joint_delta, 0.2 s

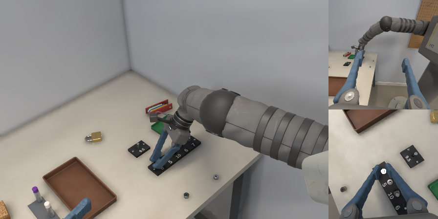R joints 95 -15 134 66 -59 -81 80, 682 -208 28, 22 48 -85, 91 -41 0, 15. L joints 19 28 7 116 -98 106 -83, 420 143 319, -3 -100 -7, -100 3 -8, 124. Camera 63 299 902, 58 -52 -63, -70 -72 -5

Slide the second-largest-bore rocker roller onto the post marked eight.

R499500500499500500500515
